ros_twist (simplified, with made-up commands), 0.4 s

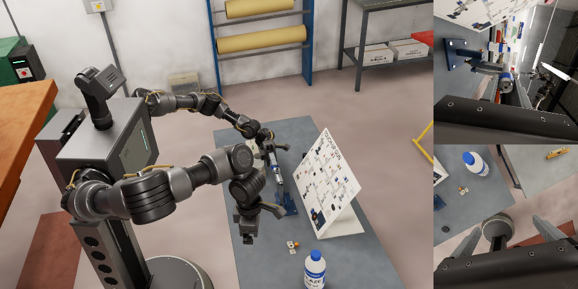R 553 -258 1075, 0 0 -100, 0 -100 0, 110. L 582 268 879, 27 -96 0, -8 -2 100, 31. Base. Camera 681 -961 1967, -21 77 -61, 98 17 -12

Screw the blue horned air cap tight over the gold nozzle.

right_twist: {linear: {x: 0.000, y: 0.000, z: 0.000}, angular: {x: 0.00, y: 0.00, z: 0.00}}
right_gripper: {position: 0.110}
left_twist: {linear: {x: 0.001, y: 0.000, z: 0.001}, angular: {x: 0.53, y: -1.90, z: 0.01}}
left_gripper: {position: 0.025}
cmd_vel: {linear: {x: 0.000, y: 0.000}, angular: {z: 0.000}}
